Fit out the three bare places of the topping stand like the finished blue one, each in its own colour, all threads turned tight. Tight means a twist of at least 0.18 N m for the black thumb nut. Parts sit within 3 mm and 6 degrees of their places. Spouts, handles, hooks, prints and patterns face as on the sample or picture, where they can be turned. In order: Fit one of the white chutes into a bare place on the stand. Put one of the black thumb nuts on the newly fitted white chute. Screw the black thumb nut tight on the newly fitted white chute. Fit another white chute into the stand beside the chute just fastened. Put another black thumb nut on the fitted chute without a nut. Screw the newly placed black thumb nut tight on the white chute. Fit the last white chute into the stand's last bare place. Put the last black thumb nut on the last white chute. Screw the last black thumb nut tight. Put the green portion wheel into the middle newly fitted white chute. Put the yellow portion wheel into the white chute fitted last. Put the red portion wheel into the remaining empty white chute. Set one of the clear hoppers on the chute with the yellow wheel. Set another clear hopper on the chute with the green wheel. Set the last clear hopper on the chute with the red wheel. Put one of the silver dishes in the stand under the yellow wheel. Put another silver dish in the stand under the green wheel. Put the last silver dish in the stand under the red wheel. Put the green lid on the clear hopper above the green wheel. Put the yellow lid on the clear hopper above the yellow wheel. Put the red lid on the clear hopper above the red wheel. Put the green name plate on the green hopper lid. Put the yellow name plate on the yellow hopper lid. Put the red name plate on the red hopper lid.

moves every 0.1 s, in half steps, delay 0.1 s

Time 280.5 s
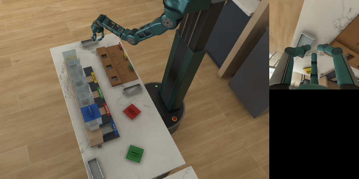C556 R443822579484599494539501408022t500480652i517510652m483510652e516768533

R496540498
R496534500
R498530500
R500522500
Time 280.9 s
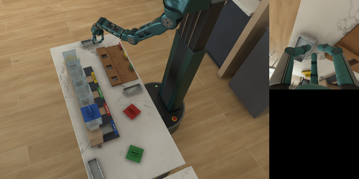C556 R442830579484598493540500408022t500480652i517510652m483510652e515767534

hold
R500502500
hold
hold
Rt500503500i498499500m502499500
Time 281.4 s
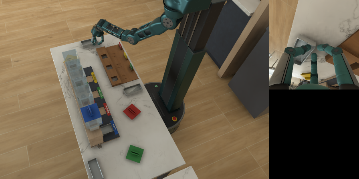C556 R442831579484598493540500408022t500480652i517510652m483510652e515767534

Rt500505500i496498500m504498500
hold
Rt500505500i496498500m504498500
Rt500505500i496498500m504498500
Rt500505500i496498500m504498500
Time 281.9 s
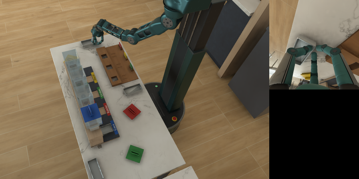C556 R442831579484598493540500408012t500486652i513507652m487507652e515767534

Rt500505500i496498500m504498500
Rt500500499i496497500m504497500
Rt500499500i495497500m501500500
Ri494497499
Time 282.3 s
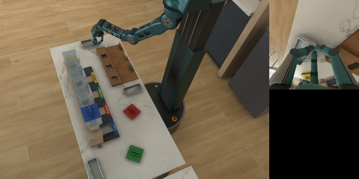C556 R442831579484598493540500408006t500488653i509505653m491505653e515767534

Rt500502499i498499498m502499498
Rt500512494i487492491m514492492
Rt500521488i476486481m525486482
Rt500527483i470483474m530483475
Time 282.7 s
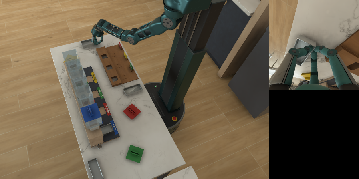C556 R442831579484598493540500408000t500489652i506503652m494503651e515767534

hold
hold
R500496500t500525484
R500490500
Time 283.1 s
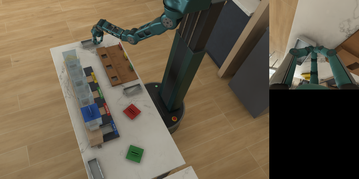C556 R442831579484598493540500408000t500490652i505503651m495503651e515767533

R500482500
R500478500
R500480500
R500486498
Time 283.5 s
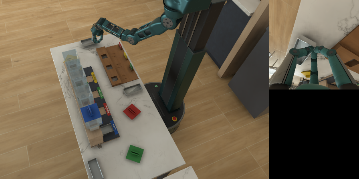C556 R442827579484598493540500408000t500490652i505503651m495503651e515768533

hold
R500498500
hold
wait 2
R502484488
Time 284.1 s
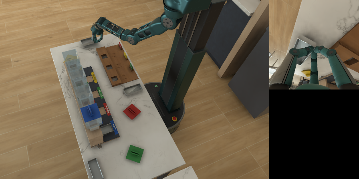C556 R442826579484598493540500408000t500490652i505503651m495503651e515768533

R506470472
R513472444
R519480416500500502500
R523488398
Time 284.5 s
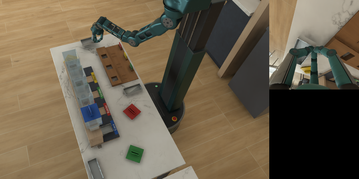C556 R444821568483598493540500408000t500490652i505503651m495503651e520773527

R525492394
R525496392
R523496390500500500500
R523496392
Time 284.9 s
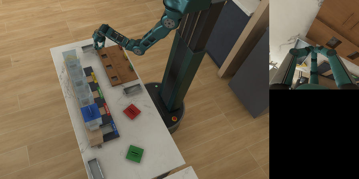C556 R449820548482598493540501408000t500490652i505503651m495503651e528780515

R523496392
R523496392498500502500
R523496392
R523496392
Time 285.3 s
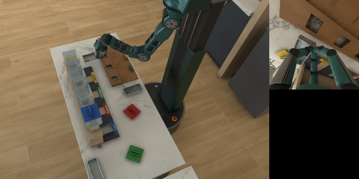C556 R454819522481598494539502408000t500490652i505503651m495503651e535783506

R523496392500500500500
R521498392
R517498396
R499500410498500500500
